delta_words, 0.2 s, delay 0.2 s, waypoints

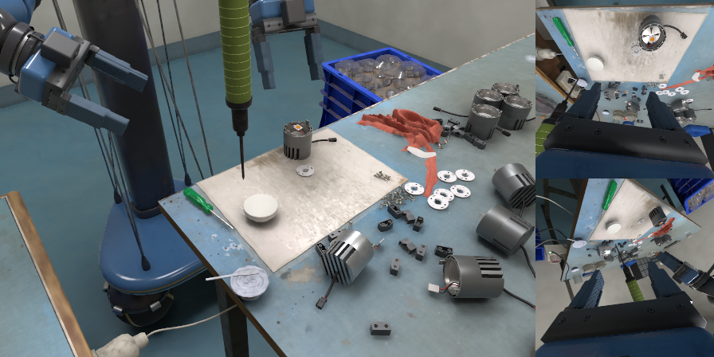R -197 275 513, 85 53 3, 12 -24 96, 78. L 40 299 640, 17 89 -41, 90 3 43, 80. Camera 490, 0 63 78, 100 1 0

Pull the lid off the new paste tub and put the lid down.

R right 28 up 7 away 22 tipnear 6 ccw 13 tipright 21 L left 46 down 4 near 57 tipnear 10 cw 4 tipright 5
